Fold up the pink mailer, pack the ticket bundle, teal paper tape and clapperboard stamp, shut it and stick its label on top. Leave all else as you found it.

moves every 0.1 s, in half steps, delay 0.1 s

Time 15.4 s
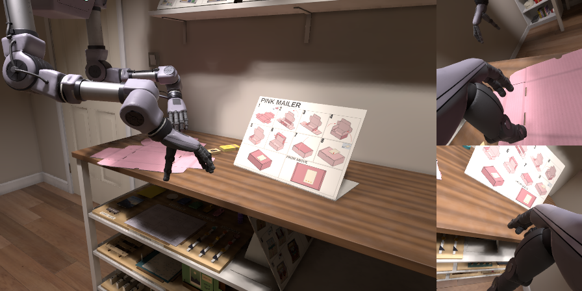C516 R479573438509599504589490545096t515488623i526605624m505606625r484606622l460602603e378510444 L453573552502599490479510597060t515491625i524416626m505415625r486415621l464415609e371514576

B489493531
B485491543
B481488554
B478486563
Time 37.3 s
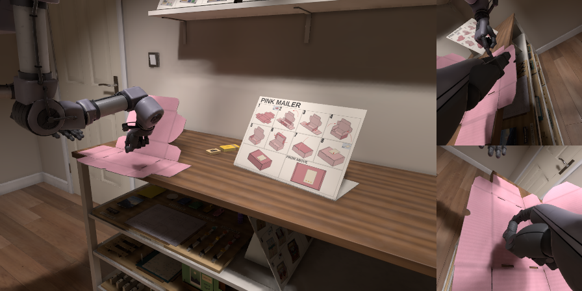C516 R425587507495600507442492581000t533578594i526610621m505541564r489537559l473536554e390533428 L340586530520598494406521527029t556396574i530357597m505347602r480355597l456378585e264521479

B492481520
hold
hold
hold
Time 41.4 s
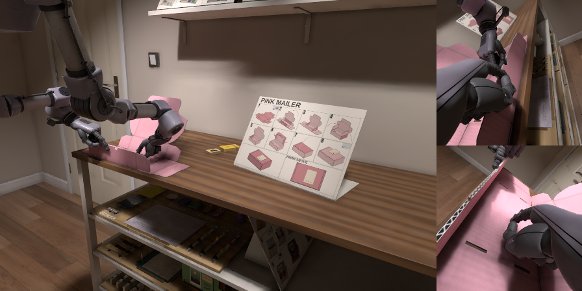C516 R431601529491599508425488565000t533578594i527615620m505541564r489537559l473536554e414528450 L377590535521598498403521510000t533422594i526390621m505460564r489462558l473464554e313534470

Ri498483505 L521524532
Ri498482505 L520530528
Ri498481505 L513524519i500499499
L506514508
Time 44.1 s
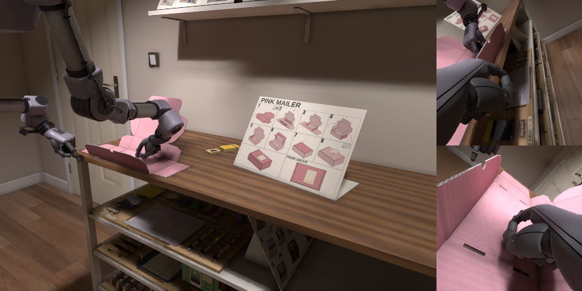C516 R431601530490599508425487565000t533578594i526610621m505541564r489537559l473536554e414528450 L347601532517598497403518518000t533422594i526390621m505460564r489462558l473464554e285530472

hold
L501502503
L506498525500504500500
L513494551500508500500
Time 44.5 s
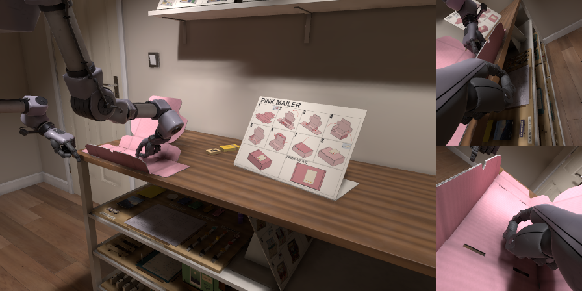C516 R431601530490599508425487565000t533578594i526610621m505541564r489537559l473536554e414528450 L347601532517598497403518518000t533422594i526390621m505460564r489462558l473464554e285530472

L516492566499508502500
L517494564499508502500
Ri498479504 L519490557500508500500
L523484552500510500500
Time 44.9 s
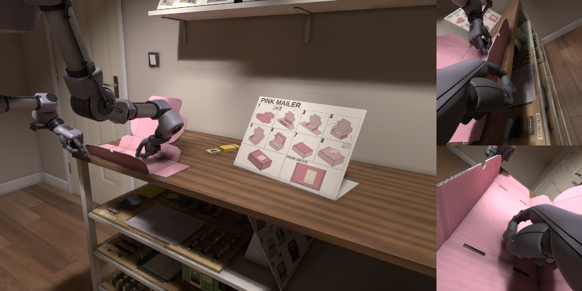C516 R431601530490599508425487565000t533578594i526610621m505541564r489537559l473536554e414528450 L351600547517599496404517524000t533422594i526390621m505460564r489462558l473464554e293531488

L530484544500512500500
L541484537500516500500
L548484526500518500500
Ri498479505 L553486520500518500500
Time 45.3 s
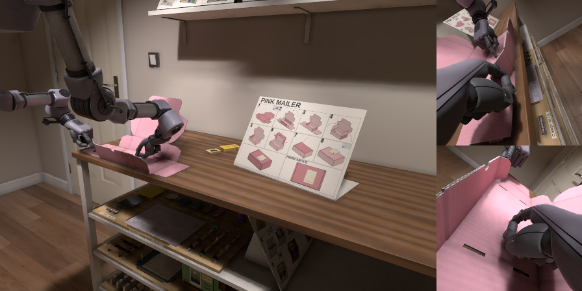C516 R431601530490599508425487565000t533578594i526610621m505541564r489537559l473536554e414528450 L357596555516598495407517532000t533422594i526391622m505460564r489462558l473464554e300531497

L555490506499518502500
L558492496500518500500
L554498484500518500500i500498499
L545504473497516501500
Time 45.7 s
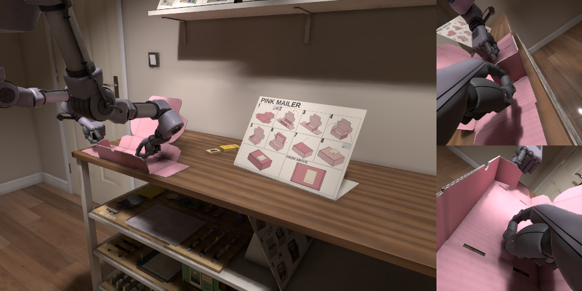C516 R431601530490599508425487565000t533578594i526610621m505541564r489537559l473536554e414528450 L368594558516599493412517545000t533422594i526391622m505460564r489462558l473464554e314529503

L538506462497510501500i500497499
L526510454500504500500
L511514449
L502516448
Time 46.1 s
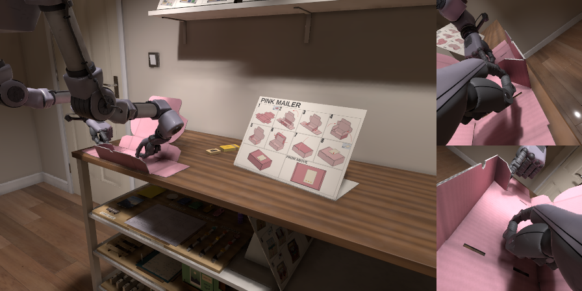C516 R431601530490599508425487564000t533578594i526610621m505541564r489537559l473536554e414528450 L376595551514599491416517552000t533422594i526390621m505460564r489462558l473464554e321530500

L500510468
Ri498478506 L500504487
hold
L498502499
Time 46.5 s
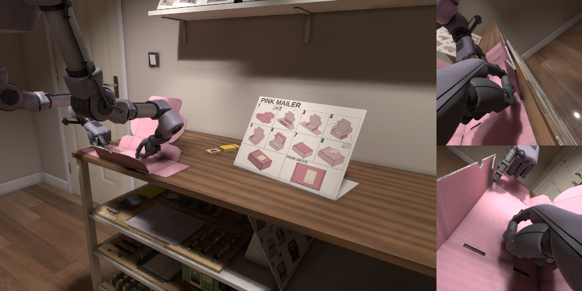C516 R431601530490599508425487565000t533578594i526610621m505541564r489537559l473536554e414528450 L377596545515599491416517552000t533422594i527389621m505460564r489462558l473464554e321531494

L492496523
Ri498479505 L486488550
Ri498479505 L476488566501498503500i500501500
L470492566501494503500
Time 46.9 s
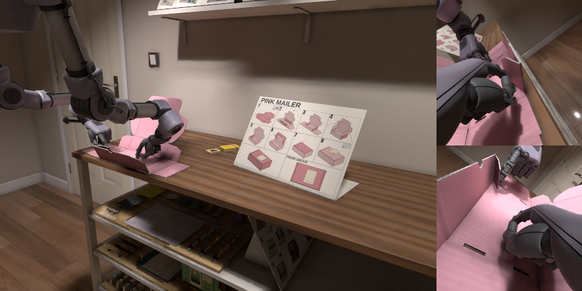C516 R431601530490599508425487565000t533578594i526610622m505541564r489537559l473536554e414528450 L375595551515599491416517552000t533422594i527388621m505460564r489462558l473464554e321530499

L462498565501490503500
L455502565503486505500
R503514484 L461518553504476508500
R503510484 L472532535504468508500
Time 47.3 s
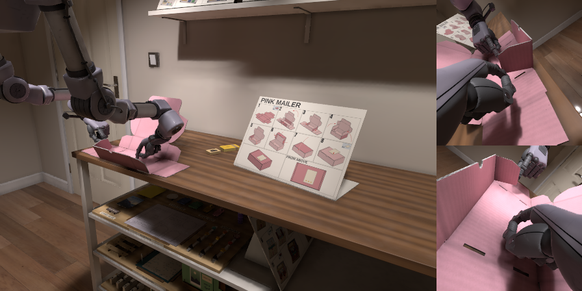C516 R431601530490599508425487564000t533578594i526610622m505541564r489537559l473536554e414528450 L366595567512599494411513544000t533422594i527389621m505460564r489462558l473464554e316526512

R503506484i498480504 L485538514503478505500
R501504485 L494534500
R495504477i498483503 L496522488
R488508466496500494500 L487512475i500502501
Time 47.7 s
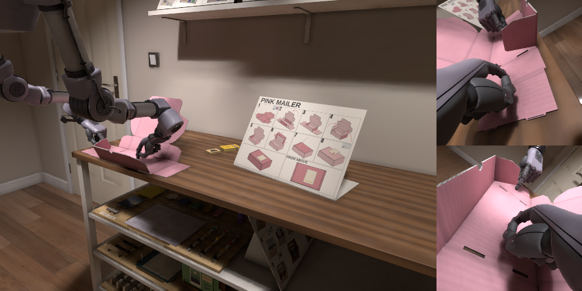C516 R431599529491599507425488565000t533578594i526603624m505541564r489537559l473536554e413529449 L363601571510599496406511533000t533422594i527387620m505460564r489462558l473464554e315526513

R482510458i499491502 L482510467
R477512456495502496500i500494501 L478510463501502503500
R476514458i500496501 L480510466
R474514458i500498501 L480508466499504502500i499505502
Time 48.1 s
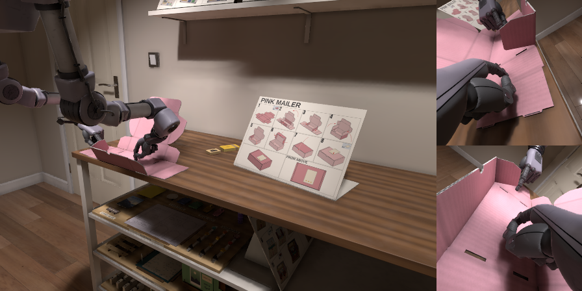C516 R429599524492599508425489566000t533578594i525599624m505541564r489537559l473536554e409531444 L361601567511599497406512533000t533422594i527385619m505460564r489462558l473464554e311528508

R474512458i500499500 L478508465499504504500i499506503
R474512458495500496500i500499500 L478508465i499506503
R475512460i500499500 L478510465501504504500i499507503
R477512463497500497500i500499500 L480510466i499508503
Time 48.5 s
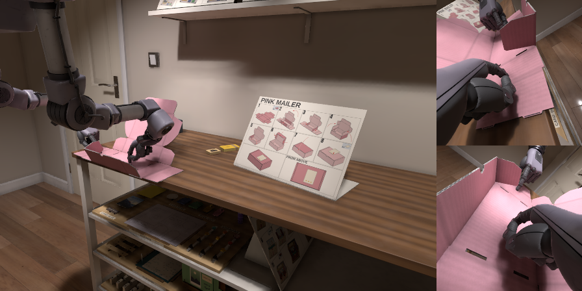C516 R424599517492599507426489567000t533578594i526601624m505541564r489537559l473536554e403532437 L357601562511599496407512534000t533422594i527386620m505460564r489462558l473464554e307529503

R482510471i500498501 L485510474i499508503
R489512482i500499500 L492508491i499509503
R493520489i500499500 L499492540499494502500
R495528490i500501500 L506476589500486500500i499509503
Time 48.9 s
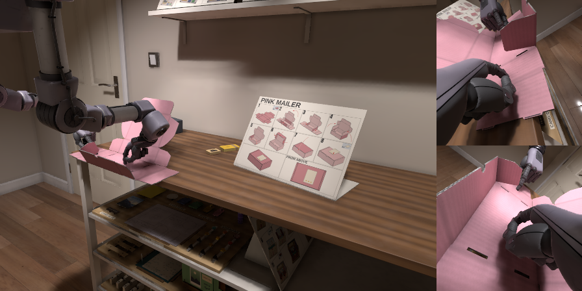C516 R422599514493599508427489567000t533578594i526603623m505541564r489537559l473536554e400533433 L355601559511599496407512534000t533422594i527388620m505460564r489462558l473464554e304530501

Ri500500501 L532474614501480498500
R490524492i500500501 L549486599501480498500i500498499
Ri500501500 L536496556500486500500i501495498
L511498518i501494498
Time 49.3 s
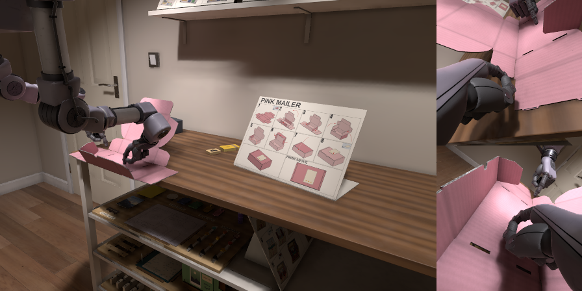C516 R422601513491599509426487566000t533578594i526609622m505541564r489537559l473536554e402533433 L362597579514599496404514522000t533422594i526396623m505460564r489462558l473464554e313523518

Ri500499501
hold
hold
Ri500494502 L498500499
